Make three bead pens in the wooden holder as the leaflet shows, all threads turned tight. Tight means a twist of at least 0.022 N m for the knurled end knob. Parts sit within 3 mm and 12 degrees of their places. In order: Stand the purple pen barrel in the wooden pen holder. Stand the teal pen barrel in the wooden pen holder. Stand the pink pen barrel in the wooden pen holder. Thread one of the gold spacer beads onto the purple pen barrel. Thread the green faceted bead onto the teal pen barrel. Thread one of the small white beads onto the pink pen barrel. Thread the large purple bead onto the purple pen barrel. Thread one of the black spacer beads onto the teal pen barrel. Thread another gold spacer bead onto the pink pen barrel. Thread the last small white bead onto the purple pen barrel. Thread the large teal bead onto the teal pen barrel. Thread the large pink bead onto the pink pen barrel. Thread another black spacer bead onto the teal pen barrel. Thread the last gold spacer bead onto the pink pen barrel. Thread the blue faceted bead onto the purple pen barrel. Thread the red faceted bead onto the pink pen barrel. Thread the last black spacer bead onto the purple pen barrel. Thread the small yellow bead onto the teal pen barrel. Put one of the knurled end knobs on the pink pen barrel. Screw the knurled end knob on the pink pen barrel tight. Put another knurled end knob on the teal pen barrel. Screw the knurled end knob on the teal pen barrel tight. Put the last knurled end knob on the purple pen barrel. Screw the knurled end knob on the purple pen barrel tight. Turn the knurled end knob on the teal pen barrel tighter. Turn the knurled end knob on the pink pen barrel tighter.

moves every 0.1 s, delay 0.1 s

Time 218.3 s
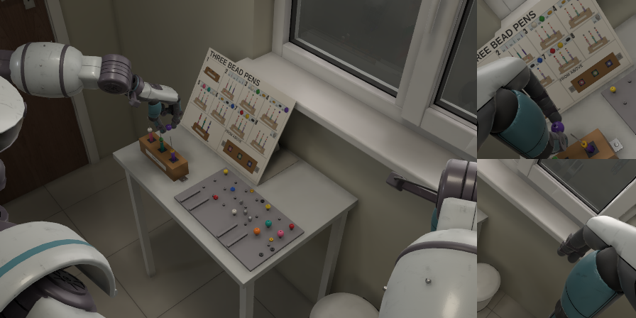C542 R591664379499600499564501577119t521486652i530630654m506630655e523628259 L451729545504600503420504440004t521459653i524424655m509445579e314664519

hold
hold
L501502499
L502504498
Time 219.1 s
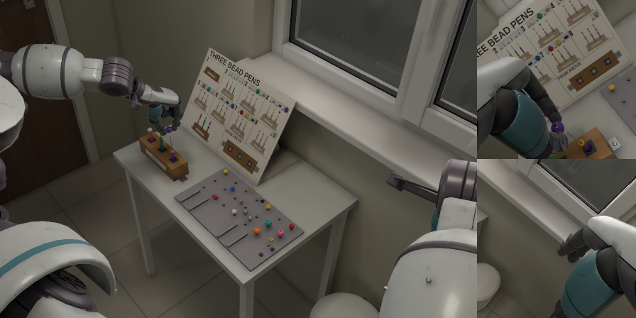C542 R591664379499600499564501577119t521486652i530630654m506630655e523628259 L452731543503600503420504440004t521459653i524424655m509445579e314664519

L502504497
L501505498
L501505499
L500505500
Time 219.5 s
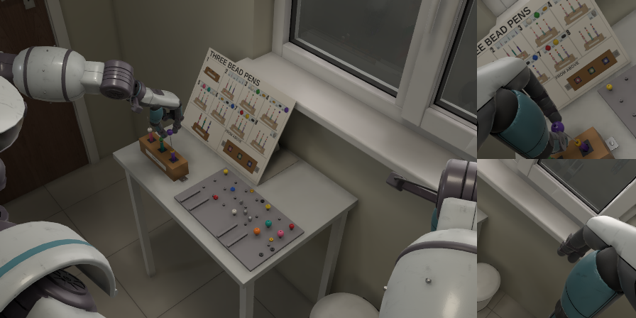C542 R591664379499600499564501577119t521486652i530630654m506630655e523628259 L452733543503600503420504440004t521459653i524424655m509445579e315665519

L500504500
L500503500
L500502500
L500503500
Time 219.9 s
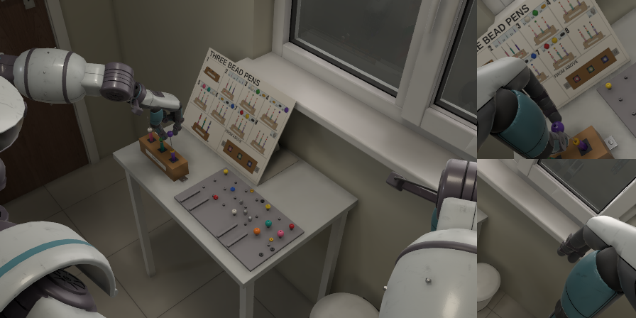C542 R591664379499600499564501577119t521486652i530630654m506630655e523628259 L452735543503600503420504440004t521459653i524424655m509445579e315666519

L500503500
L500503500
L500503500
L500504500
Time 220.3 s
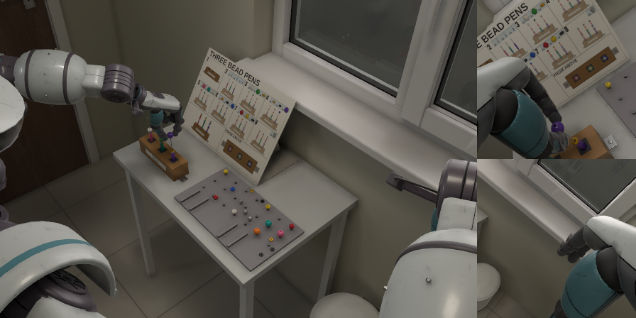C542 R591664379499600499564501577119t521486652i530630654m506630655e523628259 L452736543503600503420504440004t521459653i524424655m509445579e315666519

hold
hold
hold
L500507500
L500514500
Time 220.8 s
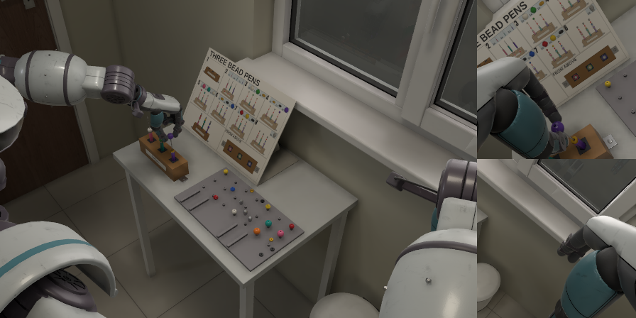C542 R591664379499600499564501577119t521486652i530630654m506630655e523628259 L452737543503600503420504440004t521459653i524424655m509445579e315667519

L501520500
L501521500e505504501
L501520500500499500500e504505501
L500517501t502493498i501506498e503506500
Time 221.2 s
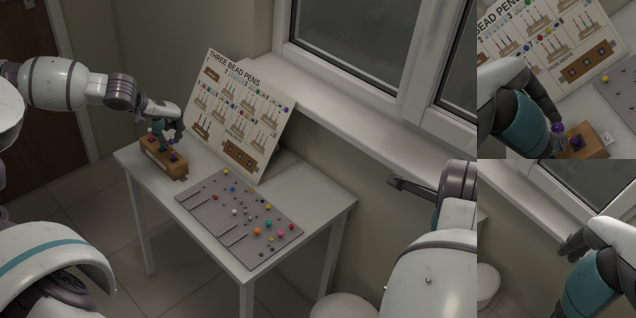C542 R591664379499600499564501577119t521486652i530630654m506630655e523628259 L452744543503600502420504440004t521459653i524424655m509445579e316669519

L500511500t500498499i500502499
Lt500501500i500499500
hold
Lt500501500i500499500
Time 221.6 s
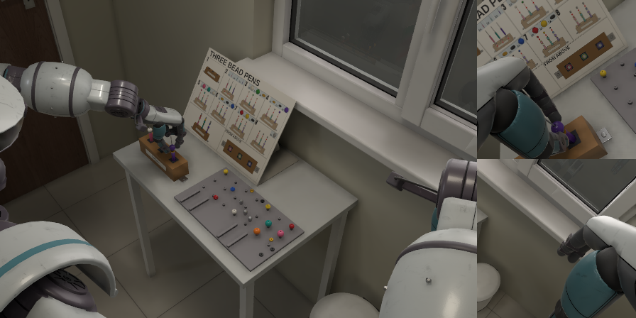C542 R591664379499600499564501577119t521486652i530630654m506630655e523628259 L452748543503600502420504440006t521460653i524423654m509445579e317671519

Lt500501500
Lt500503500i499497500
Lt500503500
Lt500503500m500500501
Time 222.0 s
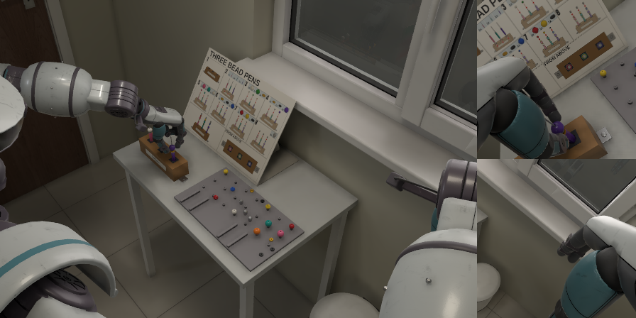C542 R591664379499600499564501577119t521486652i530630654m506630655e523628259 L452748543503600503420504440008t521461653i523421655m509445579e317671519

Lt500502500i500499500m500499505
Lm500501505
Lm500501509
Lm500500506
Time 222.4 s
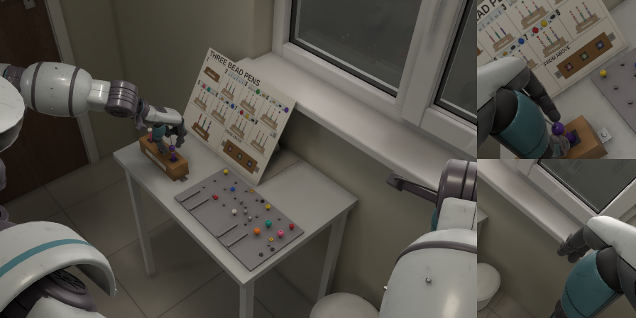C542 R591664379499600499564501577119t521486652i530630654m506630655e523628259 L452748543503600503420504440012t521464653i523419655m509445583e317671519

Lm500499505
Lm500500503
L500498500m500500503
L500490500
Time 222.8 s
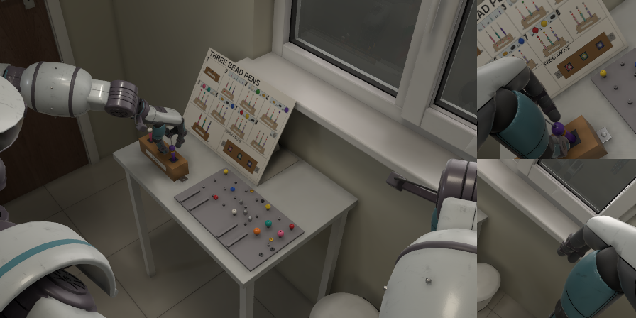C542 R591664379499600499564501577119t521486652i530630654m506630655e523628259 L452748543503600503420504440012t521464653i523419655m509445589e317671519

L500480500m500500502
L500470500
L500465499
L505469498
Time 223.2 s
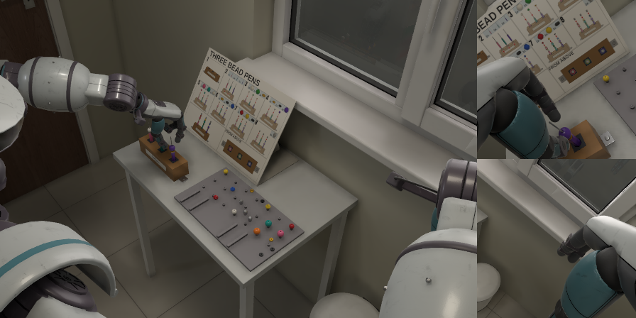C542 R591664379499600499564501577119t521486652i530630654m506630655e523628259 L452741543503600503420504440012t521464653i523419655m509445592e316669519

L509481496e508491504
L509492496
hold
L500500500
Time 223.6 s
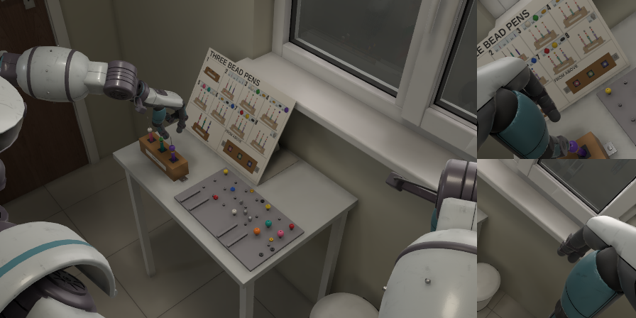C542 R591664379499600499564501577119t521486652i530630654m506630655e523629259 L455732541503600503420504440012t521464653i523419655m509445592e318665520

hold
hold
hold
Lt500502501i499497501
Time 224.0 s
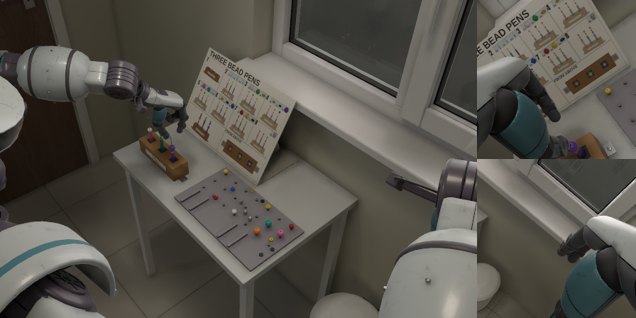C542 R591664379499600499564501577119t521486652i530630654m506630655e523629259 L455732541503600503420504440012t521464653i523419655m509445592e318665520

Lt500512502i498486502
Lt500528503i498471502
Lt501541499i499460498
Lt501534498i500469497
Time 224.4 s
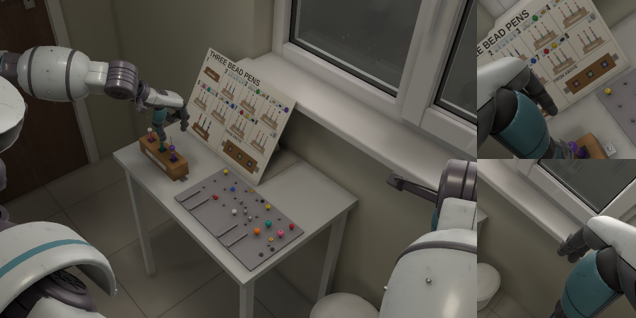C542 R591664379499600499564501577119t521486652i530630654m506630655e523629259 L455732541503600503420504440041t521483656i521398657m509445592e318665520

Lt501524496i501480496
hold
hold
hold
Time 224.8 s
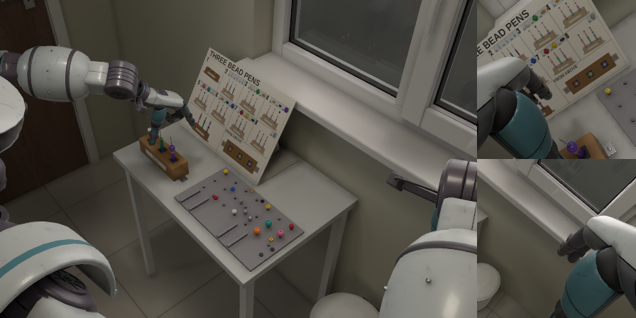C542 R591664379499600499564501577119t521486652i530630654m506630655e523629259 L455732541503600503420504440084t522513652i522371653m509445592e318665520

L510505495t500497501i500503501
L521510490501499500500t500493502i500507502
L534517483501497500500t500490501i500510501
L543521480500496500500t500489501i500511501e544516509
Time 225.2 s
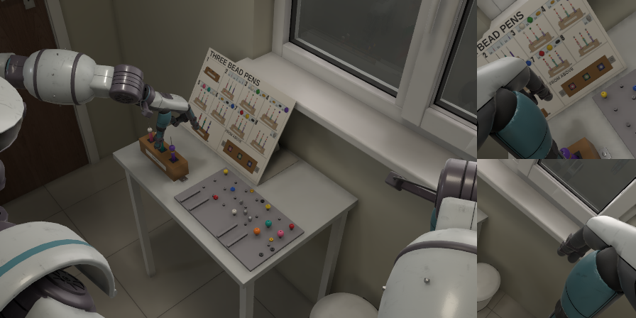C542 R590664379499600499564501577119t521486652i530630654m506630655e523629259 L459734540503600503421504439081t522511653i522374654m509445592e322667521

L547524477500496500500t500490500i500510500e550518508
L548524476501497499500t499490500i499510500e551517506
L546524476501497499500t499490500i499510500
L546523476501496499500t500490499i500511495
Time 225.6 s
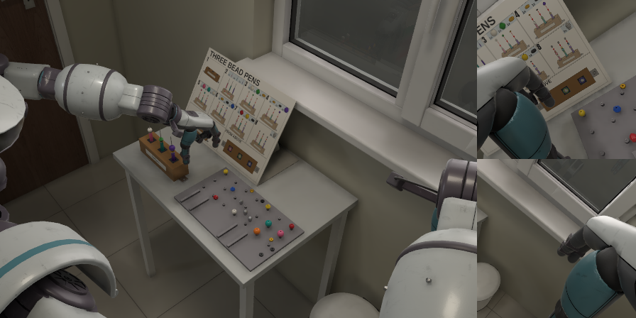C542 R591664379499600499564502577119t521486652i530630654m506630655e523629259 L477743531503600503424504435061t522498654i522388655m509445592e341674524

L547523477501496500500t500491496i501511490
L548524476501496500500t501491490i502510485e553520495
L548524477501496499500t502491485i503509485e553518492
L547524476501496499500t503492483i503509490e551519489
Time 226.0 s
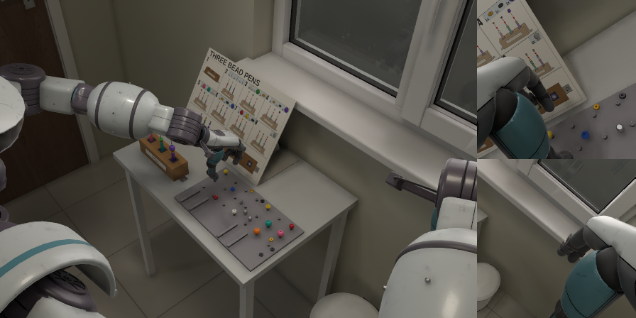C542 R591664379499600499564502577119t521486652i530630654m506630655e523629259 L498754520503600503428505431038t522483647i523405642m509445592e362682523

L546524476501497499500t502492489i502509496e551520486
L544522478501497499500t500491494i501509499e549519485
L537518482501497499500t500490499i501510500e540515486
L527514486t500492500i501505500e529511488
